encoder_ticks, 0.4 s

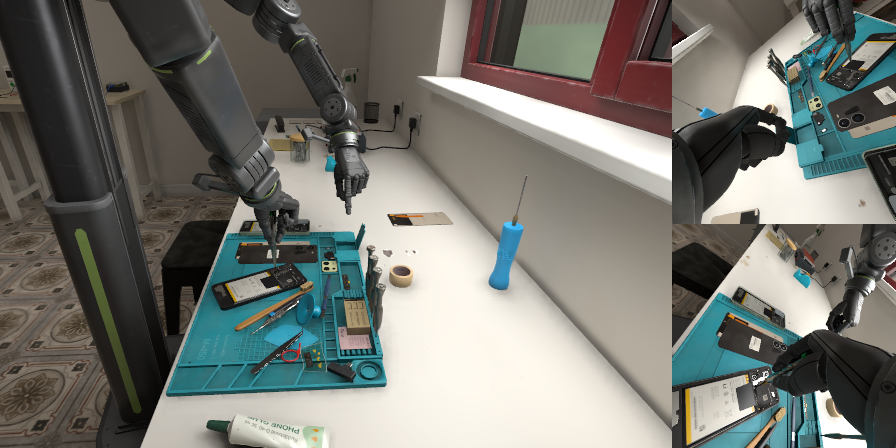R joints 22 71 -93 106 -31 -6 70, 244 -260 845, 0 0 -100, 55 83 0, 1, tips 11 33 104, 20 47 106, 5 45 105, -8 34 52, -18 34 47. L joints 59 -2 -120 53 114 -18 -45, 420 -119 842, -6 0 -100, -13 99 1, 0, tips 28 -65 79, 24 -89 104, 5 -33 54, -8 -32 49, -18 -31 46. Torso joints 923. Base. Camera 189 -866 1180, 25 86 -45, 96 -26 2
2300,2852,992,3254,1693,1978,2842,1,11,33,104,20,47,106,5,45,105,-8,34,52,-18,34,47,2714,2023,681,2653,3339,1840,1541,0,28,-65,79,24,-89,104,5,-33,54,-8,-32,49,-18,-31,46,923,0,0,2048

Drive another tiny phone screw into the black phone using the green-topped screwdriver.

2708,2724,624,3129,1438,2381,2758,0,12,36,103,20,44,105,5,44,104,-8,34,52,-18,34,47,2713,2023,681,2653,3339,1841,1540,0,28,-65,79,24,-92,102,5,-33,54,-8,-32,49,-18,-31,46,924,0,0,2048
